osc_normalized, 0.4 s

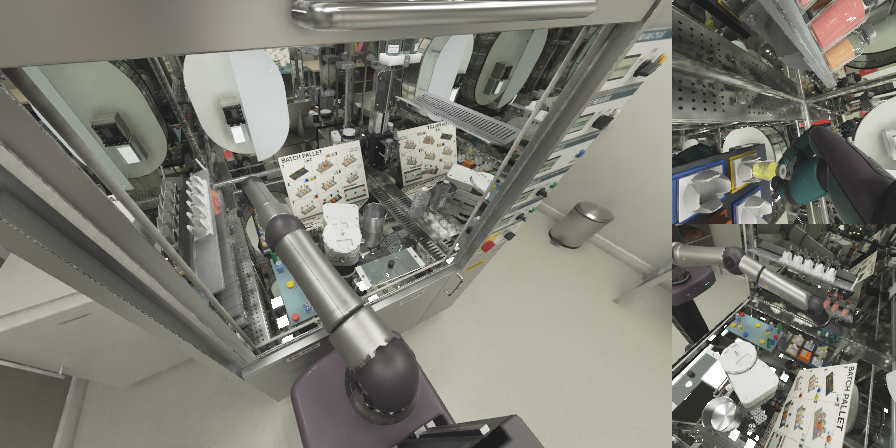R 872 127 102, 27 -34 -90, 76 65 -2, 7, tips 15 31 124, 16 61 125, 7 45 63, -10 43 56, -22 41 51. Base. Camera 17 121 784, 63 -29 -72, -42 -91 0

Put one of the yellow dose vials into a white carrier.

[-0.002, -0.004, -0.100, 0.000, 0.000, 0.000, 1.00, 0.000, 0.000, 0.000, 0.000, 0.000, 0.000, 0.000, 0.000, 0.000, 0.000, 0.000, 0.000, 0.000, 0.000, 0.000, 0.000, 0.000, 0.000]
